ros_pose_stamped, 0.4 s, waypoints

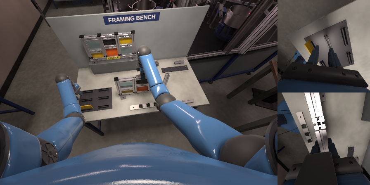R 627 -35 237, 0 0 -100, 99 13 0, 29. L 528 471 113, -1 0 -100, 90 -43 0, 32. Base. Camera 97 0 909, 50 0 -86, -1 -100 0
right_pose: {position: {x: 0.6273, y: -0.0348, z: 0.2370}, orientation: {x: 0.658, y: 0.753, z: 0.002, w: 0.001}}
right_gripper: {position: 0.0294}
left_pose: {position: {x: 0.5279, y: 0.4710, z: 0.1131}, orientation: {x: -0.846, y: -0.533, z: 0.003, w: 0.001}}
left_gripper: {position: 0.0324}
base: {forward: 0.0000, left: 0.0000, turn_left: 0.000}

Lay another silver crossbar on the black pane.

right_pose: {position: {x: 0.6273, y: -0.0348, z: 0.2270}, orientation: {x: 0.658, y: 0.753, z: -0.002, w: 0.005}}
right_gripper: {position: 0.0454}
left_pose: {position: {x: 0.5276, y: 0.4709, z: 0.1135}, orientation: {x: -0.844, y: -0.536, z: 0.002, w: 0.001}}
base: {forward: 0.0001, left: 0.0001, turn_left: -0.001}
